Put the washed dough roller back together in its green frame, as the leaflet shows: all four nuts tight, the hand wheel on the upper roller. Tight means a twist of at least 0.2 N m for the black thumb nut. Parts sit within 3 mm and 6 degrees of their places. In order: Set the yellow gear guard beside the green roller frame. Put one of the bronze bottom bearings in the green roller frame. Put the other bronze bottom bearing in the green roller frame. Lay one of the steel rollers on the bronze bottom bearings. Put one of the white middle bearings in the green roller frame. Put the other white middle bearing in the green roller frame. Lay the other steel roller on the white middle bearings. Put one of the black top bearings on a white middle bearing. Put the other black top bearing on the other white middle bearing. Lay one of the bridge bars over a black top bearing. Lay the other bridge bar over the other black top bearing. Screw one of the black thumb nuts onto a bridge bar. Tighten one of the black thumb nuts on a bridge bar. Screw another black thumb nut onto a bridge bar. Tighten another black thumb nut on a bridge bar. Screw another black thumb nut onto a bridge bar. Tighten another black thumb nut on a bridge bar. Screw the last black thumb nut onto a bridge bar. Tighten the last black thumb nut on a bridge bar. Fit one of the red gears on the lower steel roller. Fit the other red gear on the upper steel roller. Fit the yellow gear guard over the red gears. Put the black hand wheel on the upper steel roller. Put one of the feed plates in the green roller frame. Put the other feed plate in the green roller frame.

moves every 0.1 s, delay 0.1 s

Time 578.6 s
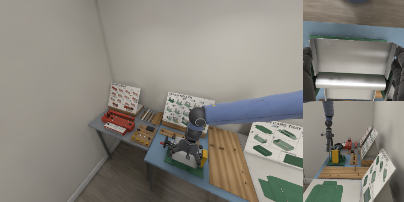C534 R554670335499600501408499539152t500408677i515588678m485588678e648538310

R498500500502501498500
R498502500503501497500
R498504500502500497500
R498504500
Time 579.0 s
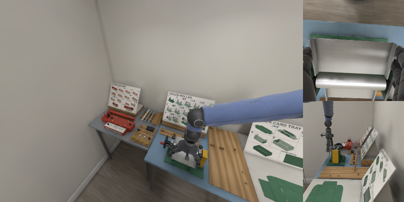C534 R554671335502600503408500540152t500408677i515588678m485588678e647538311

R498505499
R499505499
hold
hold
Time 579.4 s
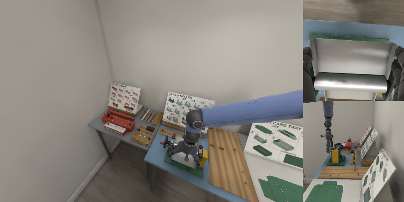C534 R554673336502600504408501539152t500408677i515588678m485588678e646540313

hold
R498502500
hold
R498501499
R498501498
R499502498
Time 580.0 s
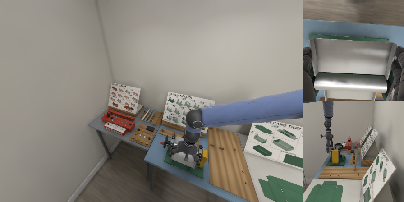C534 R554673335502600503408501539152t500408676i515588678m485588678e646540312

R500501499
R501501500
R501501501
R500501501
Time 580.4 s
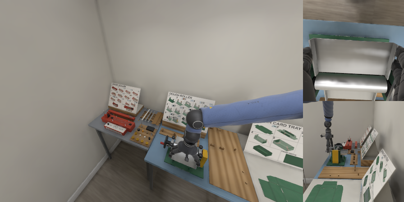C534 R554673335502600504408501539152t500408677i515588678m485588678e646540312

R499502501
R497502500
hold
R496502499
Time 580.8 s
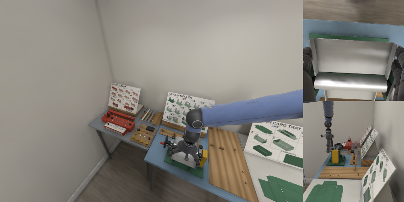C534 R554673336502600503408501539152t500408677i515588678m485588678e646540313

R497501498
R498501498
R499501498
R500501498
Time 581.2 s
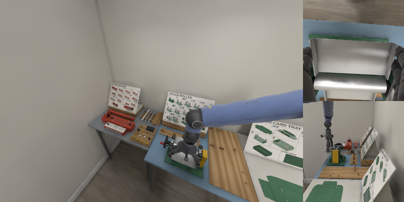C534 R554673335503600503408501539152t500408677i515588678m485588678e645540312

R501501499
R500501500
hold
R499502500
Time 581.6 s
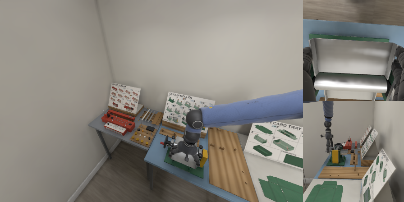C534 R554673335503600504408501539152t500408677i515588678m485588678e646540312

R499503500
hold
R498503499
hold
hold
R499503500
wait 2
R499500499
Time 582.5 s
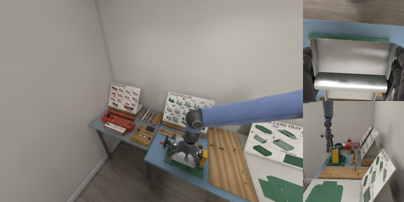C534 R554673336503600504408501539152t500408677i515588678m485588678e646540313

R499496499e501496498
R499493499
R498491499
R498493499
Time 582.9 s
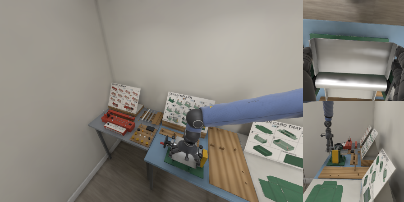C534 R554671335502600503408501539152t500408677i515588678m485588678e645538312

hold
hold
hold
R498501500
R498503500500501499500i500479505
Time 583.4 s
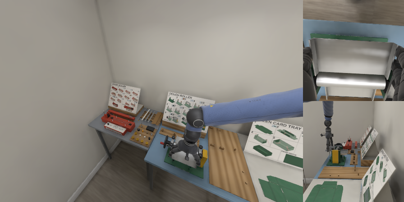C534 R554671335502600503408501539152t500408677i515588678m485588678e645538312

R499504500
R499504500
R499504499
R499504499500500500500
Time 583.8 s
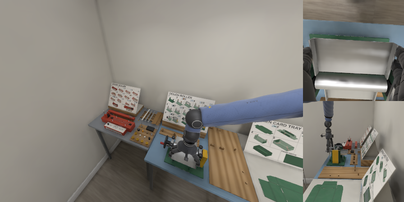C534 R554673335503600503408501540152t500408677i515588678m485588678e645539313

hold
hold
R498502500
hold
R498501499
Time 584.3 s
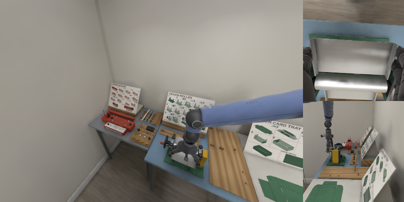C534 R554673336503600503408501540152t500408677i515587678m485588678e645539313

R498501498
R499502498
R500501499
R501501500
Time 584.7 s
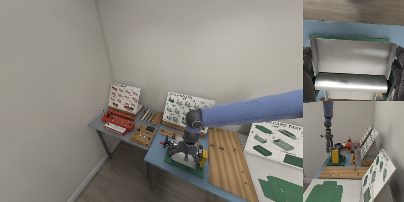C534 R554673335503600503408501540152t500408677i515588678m485588678e645539313

R501501501
R500501501
R498502501
R497502500
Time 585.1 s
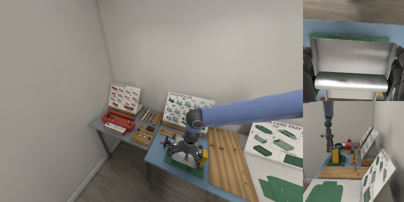C534 R554673336503600503408501540152t500408677i515587678m485588678e645539313

hold
R496502499
R496502498
R498501497
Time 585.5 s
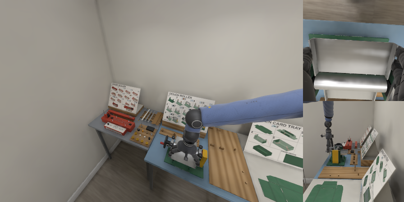C534 R553673336503600503408501540152t500408677i515587678m485588678e645540313

R500501497t500526507i500478506m500482505
hold
R501501499
hold
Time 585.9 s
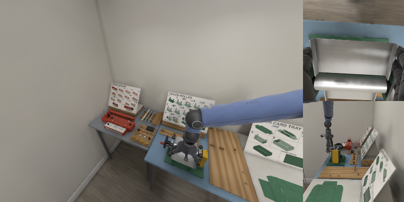C534 R554673335503600504408501540152t500409677i515588678m485589678e645540313

R500501500
R499502500
R498503500
hold
hold
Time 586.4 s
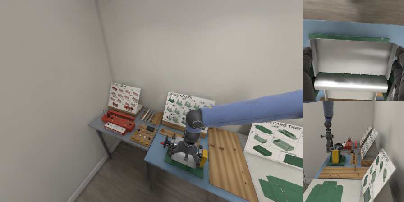C534 R554673336503600503408501540152t500409676i515588678m485588678e646540313

hold
R499499499
R499495499
R498492499
R498490499e499492499
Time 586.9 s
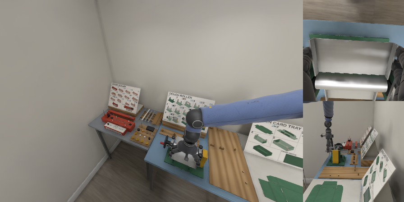C534 R554672335503600503408501540152t500409676i515588678m485588678e645539312

Re500494499
hold
hold
hold
R499501500499500500500
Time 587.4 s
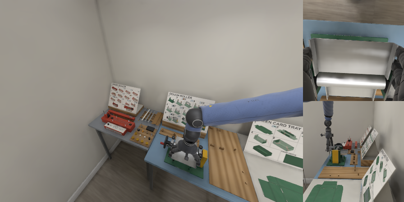C534 R554671335503600503408502540152t500409676i515588678m485588678e645537312

R499504500
R499505500500500501500
R499504500
R499504499
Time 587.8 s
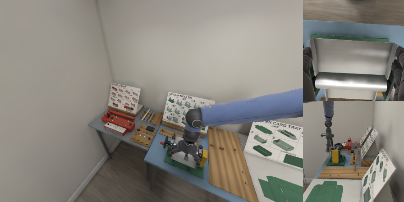C534 R554673336502600502408501540152t500409676i515588678m485588678e645539312

R498504499
hold
hold
hold
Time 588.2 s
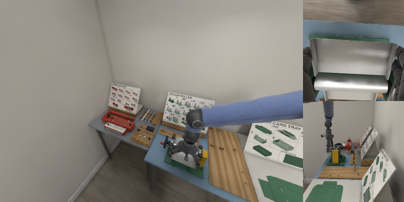C534 R554673336502600503408501540152t500408676i515588678m485588678e646540312

R498502499
R497501499
R498501499
R498501498
R499501498
R500501498
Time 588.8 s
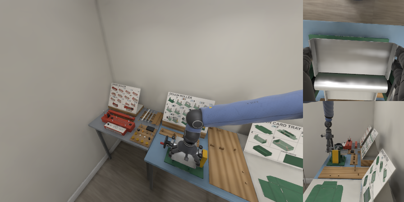C534 R554673336502600503408501540152t500409676i515588678m485588678e646540312

R501501500
Rt500524507i500476506m500481505
R499501501
hold
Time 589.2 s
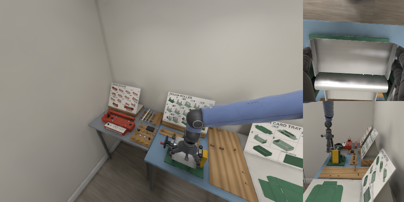C534 R554673336502600503408501540152t500409676i515588678m485588678e646540312

R497501500
hold
R497501499
R497501498
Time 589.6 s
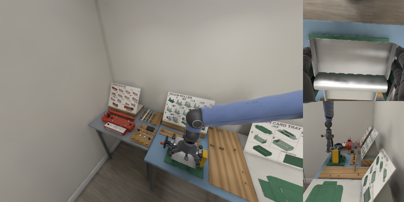C534 R554673336502600502408501540152t500408676i515587678m485587678e646540312

R497501497
R499501497
hold
R500501499
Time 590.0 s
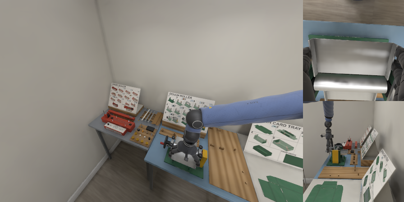C534 R554673335502600503408501540152t500408676i515587678m485587678e646540312

R500501500
hold
R499502500
R498503499
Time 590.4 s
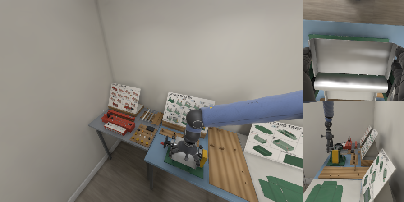C534 R554673336502600503408501540152t500408676i515587678m485587678e646540312

R498503499
hold
hold
R499499499
R499496499
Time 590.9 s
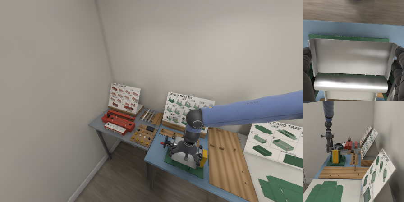C534 R554673336502600503408501540152t500408676i515587678m485587678e646541312

R498493499
R498490499
hold
hold
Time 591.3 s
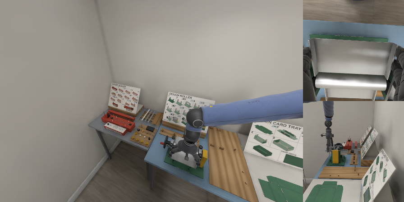C534 R554671335502600502408501540152t500408676i515587678m485587678e646539311

hold
hold
R498501500
R498503500499500499500
R498504500
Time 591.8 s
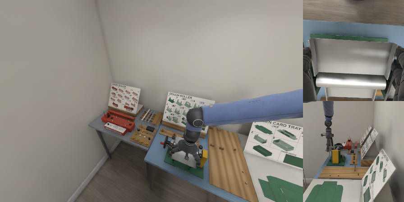C534 R554671336502600502408501540152t500408676i515587678m485587678e646539312

R498504500
R499504499
R499504499
R499504499500500500500
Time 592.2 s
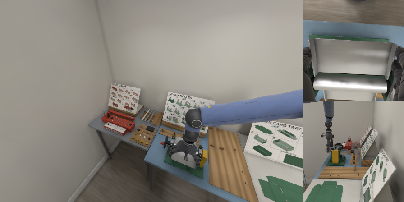C534 R554673336502600501408502540152t500408676i515587678m485587678e645541313

hold
hold
R498502500
R498501500
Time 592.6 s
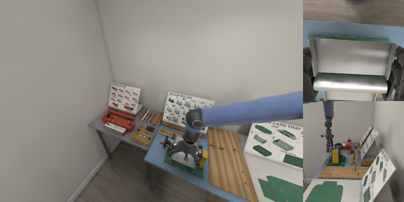C534 R554673336502600502408501540152t500408676i515587678m485587678e646541312

R498501499
hold
R499501498
R500501499
R501501500
R501501501
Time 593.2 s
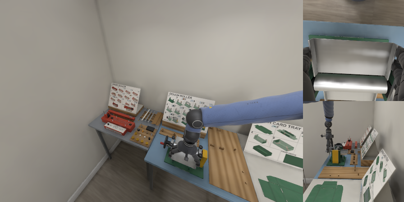C534 R554673336502600502408501540152t500408676i515587678m485587678e646541312

R500501501
R498501501
R497501500
R496501500i500478506m500483505
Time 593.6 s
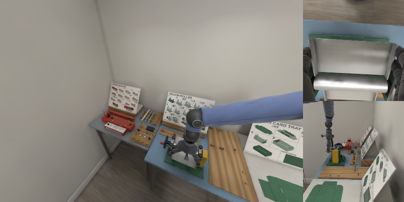C534 R554673336502600502408501540152t500408676i515587678m485587678e646541312

R497501499
R497501498
R498501497
R499501497
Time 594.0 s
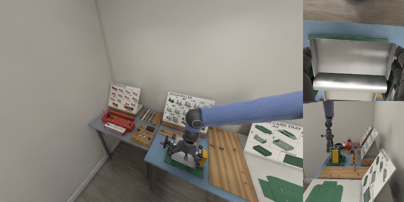C534 R553673336502600502408501540152t500408676i515587678m485587678e646541312

R500501499
R501501500
hold
R500501500t500526508
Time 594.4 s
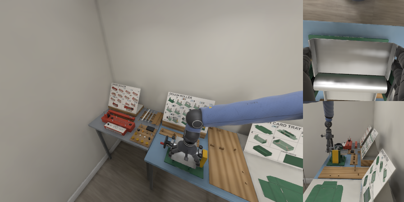C534 R554673336502600502408501540152t500408676i515587678m485587678e646541312

R499502500
R498503499
hold
hold
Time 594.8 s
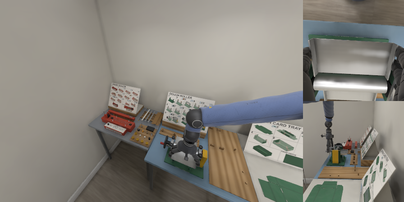C534 R554673336502600502408501540152t500408676i515587678m485587678e646541312

R499503500
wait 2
R499499499
R499495499
R499493499
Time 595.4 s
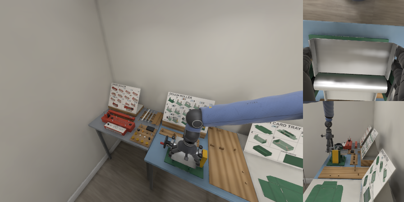C534 R554673336502600502408501540152t500408676i515587678m485588678e646541312

R498491500
R498493499
hold
hold
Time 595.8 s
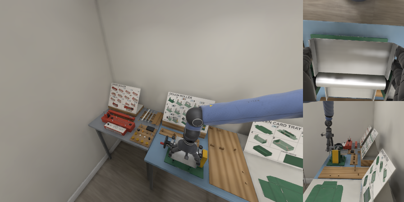C534 R554671335502600501408501540152t500408676i515587678m485588678e646539312

hold
R499502500
R499504500
R498504499
R498504499
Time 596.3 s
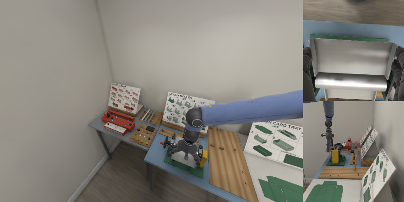C534 R554672336502600501408502540152t500408676i515587678m485588678e646540312

R499504499
R499504500
hold
hold
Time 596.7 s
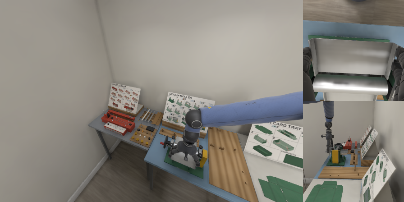C534 R554675336502600501408501540152t500408676i515587678m485588678e646542312

hold
R499505499
R499512499
R499513499
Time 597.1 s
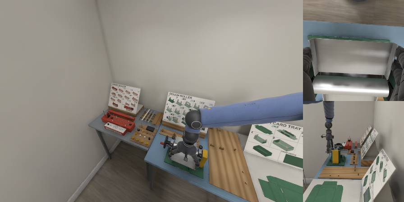C534 R554676336502600501408502540152t500408676i515587678m485588678e646543313

R499510500
hold
R498500499
hold
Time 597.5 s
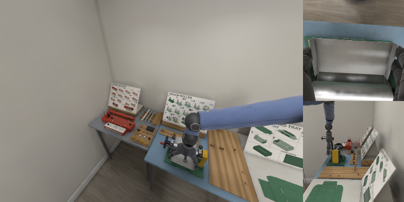C534 R554680336502600501408501540152t500408676i515587678m485588678e646547313

hold
R499500500t500519506i500483505m500487504
Rt500506502i500494502m500496501
Rt500499500i500501500m500501500
Rt500498499i500502500m500502500
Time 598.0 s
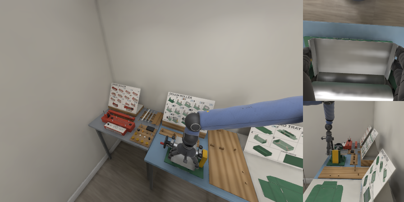C534 R554680336502600501408501540152t500406676i515589677m485589677e646548313

Rt500498499i500503500m500503500
Rt500497498i500503499m500503499
Rt500496498i500505498m500505498
Rt500498499i500504498m500504498
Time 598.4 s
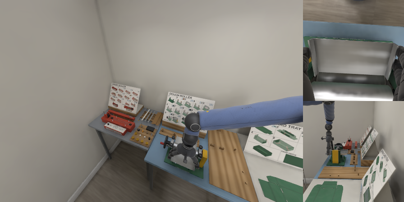C534 R554680336502600501408501540152t500404674i515592677m485593677e646548313

Ri500502499m500502499
Rt500501501
hold
hold
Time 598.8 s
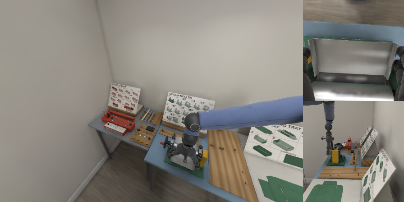C534 R554680336502600501408502540152t500402674i515595675m485595675e646547313

hold
hold
R499496499
R499486499
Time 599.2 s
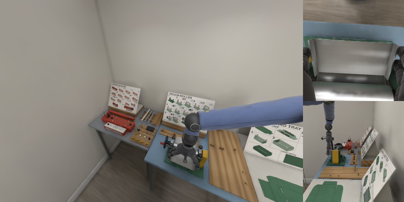C534 R554680335502600501408502540152t500403674i515595675m485595675e646547313

R498474500
R498463500
R499457500e504468491
R499452500e504464489
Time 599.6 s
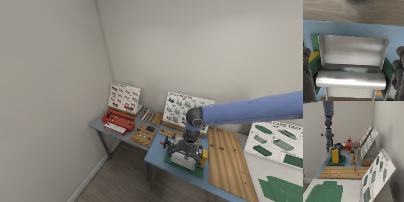C534 R554668335502600502408501540152t500403674i515595675m485595675e646541311

R499450501e503463488
R501449506e503465486
R504449513e505466484
R507453519e504470484
